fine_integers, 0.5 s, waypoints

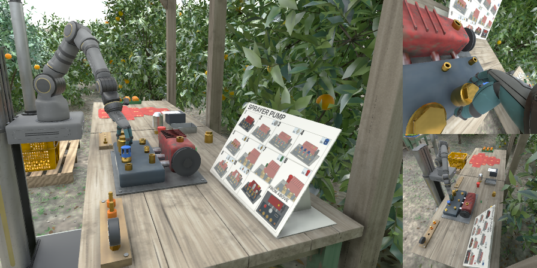R 335 -370 110, -5 12 -99, 39 -91 -13, 52, tips 13 7 105, 20 72 105, 5 72 106. Base. Camera 266 -1363 412, 35 90 -27, 94 -35 3
33474,-37011,11048,-29487,-6055,411,5239,1261,654,10484,2010,7153,10536,519,7154,10564,0,0,0

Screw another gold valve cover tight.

33723,-37193,11890,-21436,-21907,1221,5240,1276,673,10486,2003,7138,10537,517,7136,10563,12,19,4
